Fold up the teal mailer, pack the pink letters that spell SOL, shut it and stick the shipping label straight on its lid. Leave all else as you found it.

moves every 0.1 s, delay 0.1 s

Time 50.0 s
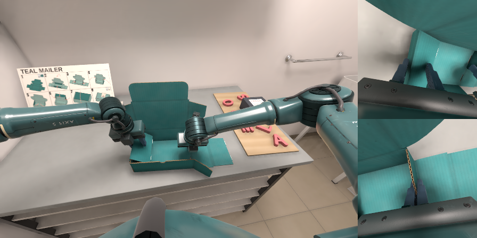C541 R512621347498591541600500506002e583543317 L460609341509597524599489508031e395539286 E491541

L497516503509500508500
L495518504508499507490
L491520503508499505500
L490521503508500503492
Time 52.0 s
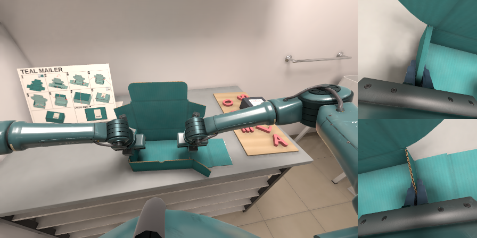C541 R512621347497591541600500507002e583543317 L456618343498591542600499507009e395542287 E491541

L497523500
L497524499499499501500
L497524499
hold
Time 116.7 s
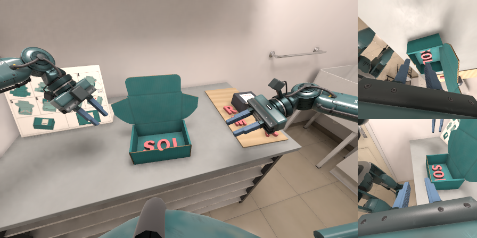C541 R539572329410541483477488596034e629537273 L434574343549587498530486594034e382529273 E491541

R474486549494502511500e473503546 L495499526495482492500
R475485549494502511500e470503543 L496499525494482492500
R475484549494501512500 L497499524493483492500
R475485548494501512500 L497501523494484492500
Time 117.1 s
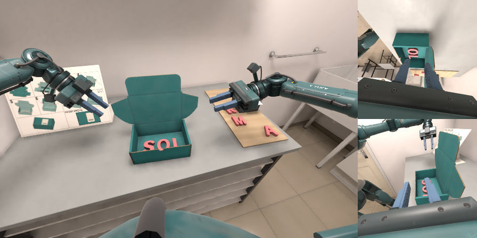C541 R527565351404523482480494598034e617538293 L431573354560580505501493600034e385532277 E491541

R475485548494502512500 L500504519495487493500
R474485546495502511500 L503505514497491495500
R472489535496502509500 L506507509
R471493522496501506500 L507509506499499499500
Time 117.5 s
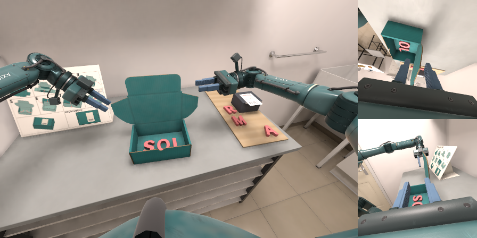C541 R516559371402504482482499598034e598543309 L432575362566574510484501599034e389535281 E491541

R474496510498501503500 L508510504500499500500
R476498501 L509510503
R477500497 L510510501500500500500e503500504
R478500497500500500465 L509510501500500500465
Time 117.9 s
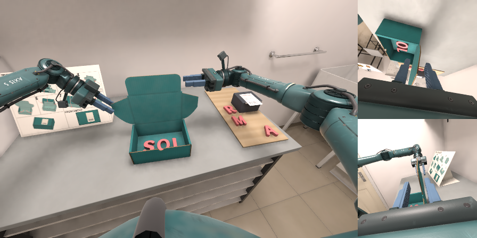C541 R503558374401500483483501599034e586545315 L436580364566574510483501599034e392537284 E491541

R487500498 L505506501
hold
R500500500
hold
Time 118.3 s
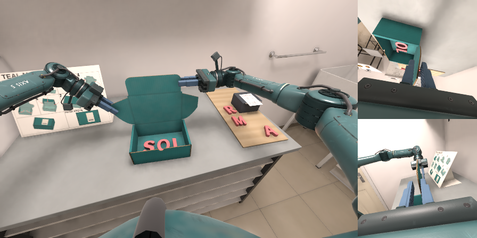C541 R499558373402500483483501598012e585546316 L438582364566574511483501599011e392537284 E491541

hold
hold
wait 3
R501500499
hold
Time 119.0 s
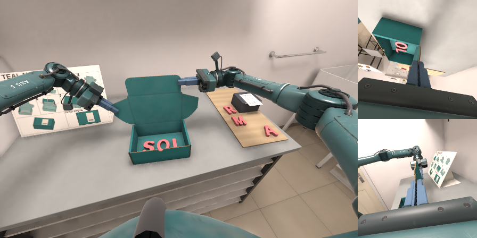C541 R499558373401500483483501599002e585546316 L438582364566574511483501599002e392537284 E491541

hold
hold
R503503485512500502500 L500501495507500501500
R505505471524500504500 L501502490514500502500
R506507466528499505500 L501503487517500503500
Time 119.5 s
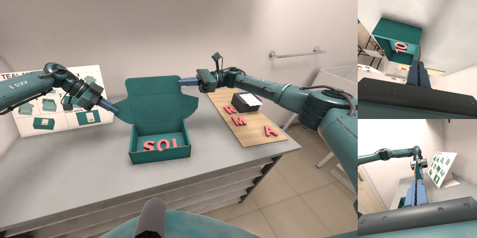C541 R500558369401500484484488598002e592547312 L438582363565574516484493598002e386537278 E491541

R506509469529499505500 L501503489516500503500
R505510476532499506500e519509486 L501502493510500502500
R504510485535499506500
R503511490537499506500
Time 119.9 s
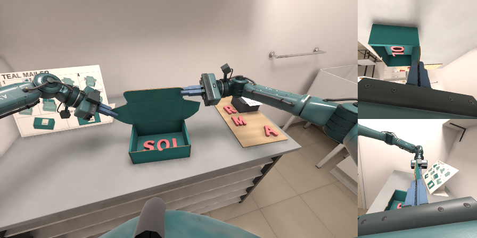C541 R502560357401500484487444582002e601550306 L439582359563572530484474595002e380537271 E491541

R502512492538499507500
R502513493538499507500
R502514495538499506500
R501514497538499506500
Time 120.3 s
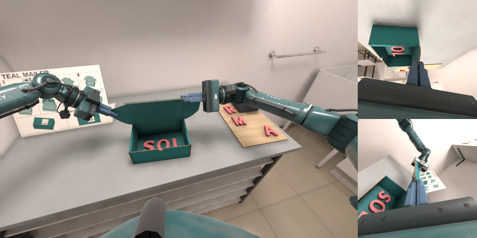C541 R502565354401500484494408539002e602557303 L439582359563572530484474595002e381537271 E491541

R501514498538499506500
R500513500537500506500
R500513502537500507500e495511498
R500512504537500507500
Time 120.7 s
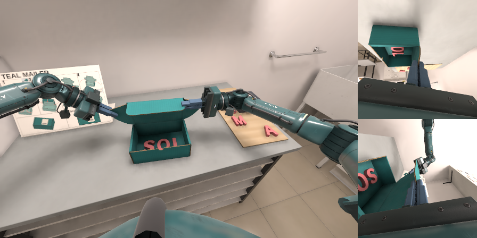C541 R503571353401500483501401490002e601562302 L439582359563572530484474595002e380537271 E491541

R499511505538500506500 L499501500
R499510507538500507500
R499509508537500507500
R499508510538500507500
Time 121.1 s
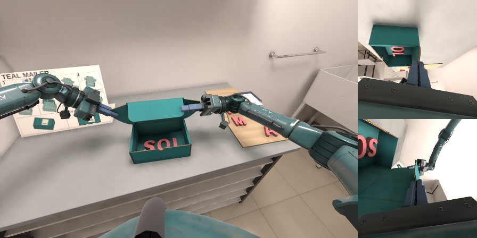C541 R502577355402500483510422438002e597568302 L439582359563572530484474595002e380537271 E491541

R498506511538501507500
R498504512538501508500
R498503511533500507500
R500500502509500503500
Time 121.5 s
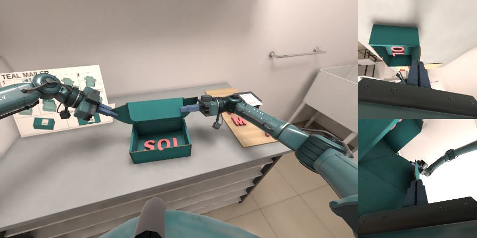C541 R501580360401501483515468406002e591572304 L439582359563571530484474595002e380538271 E491541

R501497493483500499500
R502494489471499497500
R502493488467498497500e512491498
R502492489467498497500
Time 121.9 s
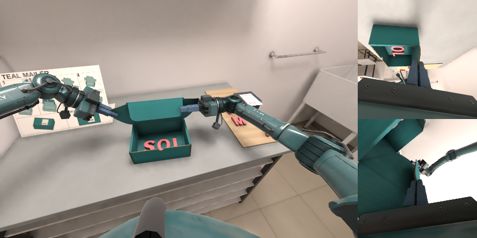C541 R502580359401502485513458410002e593572303 L439582359563571530484474595002e380538271 E491541

R502491489467498497500
R502489489467497497500
R502489489467496497500
R501489490468496497500
